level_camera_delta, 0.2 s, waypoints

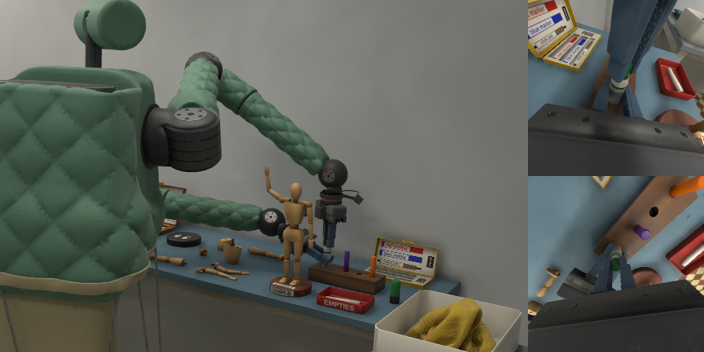R 220 575 2100, 0 100 0, 41 0 -91, 14. L 219 627 2099, 82 41 -40, -44 0 -90, 23. Base. Camera 691, 1 18 98, 100 -5 0

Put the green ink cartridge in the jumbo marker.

R500500500500500500532 L500501500500500500477 B500500500
